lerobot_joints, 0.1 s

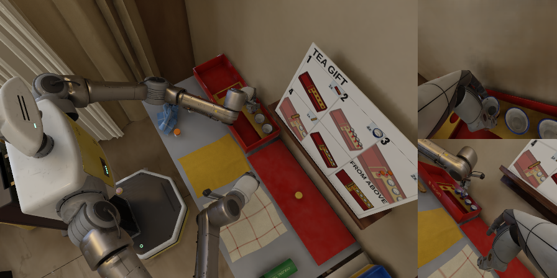R joints 33 88 -58 136 25 -40 66, 541 -307 183, 16 6 -99, 92 34 17, 35, tips 13 16 134, 16 86 136, 7 47 80, -11 43 71. L joints 56 8 -51 64 11 -86 105, 790 15 88, 17 -19 -97, -71 -71 1, 28, tips 13 -18 134, 16 -76 136, 7 -49 68, -11 -47 60. Torso joints 760. Base. Camera 364 -469 1169, 14 37 -92, 88 -48 -6
{"right_j1.pos": 32.7, "right_j2.pos": 87.7, "right_j3.pos": -58.1, "right_j4.pos": 135.8, "right_j5.pos": 25.3, "right_j6.pos": -40.4, "right_j7.pos": 66.0, "right_grip.pos": 33, "right_thumb_x.pos": 12.8, "right_thumb_y.pos": 15.6, "right_thumb_z.pos": 134.1, "right_index_x.pos": 16.4, "right_index_y.pos": 85.8, "right_index_z.pos": 135.7, "right_middle_x.pos": 6.8, "right_middle_y.pos": 47.0, "right_middle_z.pos": 79.9, "right_ring_x.pos": -10.8, "right_ring_y.pos": 43.4, "right_ring_z.pos": 71.1, "left_j1.pos": 56.4, "left_j2.pos": 8.4, "left_j3.pos": -51.5, "left_j4.pos": 64.0, "left_j5.pos": 10.8, "left_j6.pos": -86.2, "left_j7.pos": 104.9, "left_grip.pos": 27, "left_thumb_x.pos": 13.3, "left_thumb_y.pos": -18.5, "left_thumb_z.pos": 134.4, "left_index_x.pos": 16.3, "left_index_y.pos": -76.0, "left_index_z.pos": 135.7, "left_middle_x.pos": 7.0, "left_middle_y.pos": -48.6, "left_middle_z.pos": 67.8, "left_ring_x.pos": -10.7, "left_ring_y.pos": -47.1, "left_ring_z.pos": 60.0, "t1.pos": 760.4, "forward.pos": 0.0, "left.pos": 0.0, "turn_left.pos": 0.0}

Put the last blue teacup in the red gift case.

{"right_j1.pos": 32.6, "right_j2.pos": 87.7, "right_j3.pos": -58.1, "right_j4.pos": 135.8, "right_j5.pos": 25.3, "right_j6.pos": -40.4, "right_j7.pos": 66.0, "right_grip.pos": 33, "right_thumb_x.pos": 13.3, "right_thumb_y.pos": 15.6, "right_thumb_z.pos": 134.2, "right_index_x.pos": 16.4, "right_index_y.pos": 86.2, "right_index_z.pos": 135.7, "right_middle_x.pos": 6.8, "right_middle_y.pos": 47.8, "right_middle_z.pos": 79.2, "right_ring_x.pos": -10.8, "right_ring_y.pos": 43.3, "right_ring_z.pos": 70.9, "left_j1.pos": 55.7, "left_j2.pos": 8.1, "left_j3.pos": -52.2, "left_j4.pos": 62.6, "left_j5.pos": 9.7, "left_j6.pos": -84.2, "left_j7.pos": 105.8, "left_grip.pos": 12, "left_thumb_x.pos": 13.3, "left_thumb_y.pos": -33.4, "left_thumb_z.pos": 132.3, "left_index_x.pos": 17.7, "left_index_y.pos": -61.4, "left_index_z.pos": 132.6, "left_middle_x.pos": 7.0, "left_middle_y.pos": -47.8, "left_middle_z.pos": 68.5, "left_ring_x.pos": -10.7, "left_ring_y.pos": -46.4, "left_ring_z.pos": 60.3, "t1.pos": 760.4, "forward.pos": 0.0, "left.pos": 0.2, "turn_left.pos": 0.0}
